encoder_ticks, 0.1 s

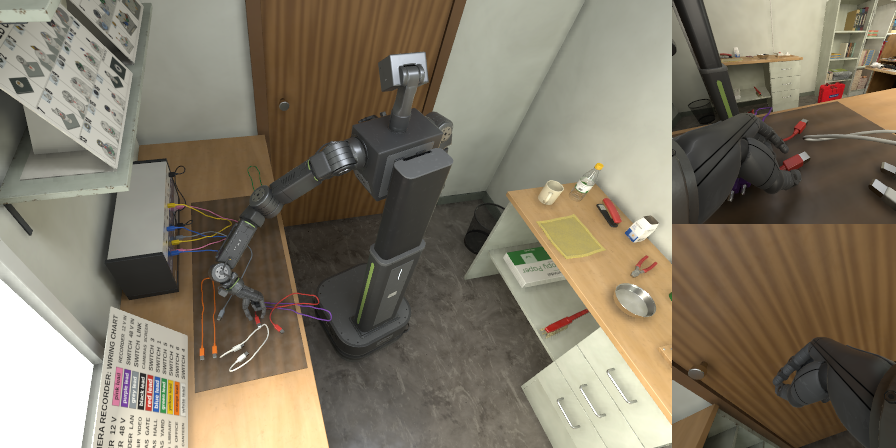R joints -8 12 2 128 21 -51 75, 500 -180 201, 56 74 -37, 76 -64 -11, 0, tips 10 36 103, 17 43 105, 5 36 58, -8 35 51, -18 33 46. L joints 31 45 140 56 -113 -78 158, -122 615 25, -61 15 -77, 28 96 -3, 15, tips 13 -20 104, 13 -59 106, 5 -36 62, -8 -34 55, -18 -33 50. Torso joints 809. Base. Camera -759 769 1282, 53 -37 -76, -49 -87 8
1954,2183,2073,3506,2290,1464,2900,0,10,36,103,17,43,105,5,36,58,-8,35,51,-18,33,46,2402,2565,3641,2687,765,1160,3848,15,13,-20,104,13,-59,106,5,-36,62,-8,-34,55,-18,-33,50,809,0,0,2048

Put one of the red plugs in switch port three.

1954,2182,2073,3507,2289,1464,2901,0,11,38,102,16,40,104,5,36,58,-8,35,51,-18,33,47,2378,2568,3657,2661,773,1161,3859,15,13,-20,104,13,-60,105,5,-36,62,-8,-34,54,-17,-33,50,809,0,0,2048
